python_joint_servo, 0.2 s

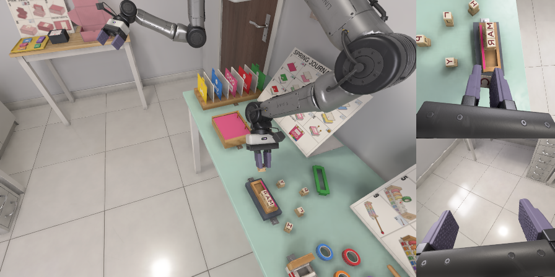R joints -6 1 23 121 48 -74 135, 446 -295 1081, 76 42 -50, 48 -88 -1, 94. L joints 2 67 -83 112 -11 -86 -23, 141 468 883, 26 64 -72, 93 -38 0, 17. Torso joints 572. Base. Camera 487 732 1431, -32 -61 -73, -88 47 -1
right.servo_j([-0.105, 0.021, 0.405, 2.109, 0.833, -1.284, 2.348])
right.gripper.move(0.094)
left.servo_j([0.031, 1.167, -1.449, 1.961, -0.190, -1.493, -0.404])
left.gripper.move(0.017)
torso.move(0.572)
base.move(0.000, 0.000, 0.000)

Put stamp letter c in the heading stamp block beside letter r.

left.servo_j([0.069, 1.194, -1.380, 1.893, -0.031, -1.431, -0.389])
left.gripper.move(0.000)
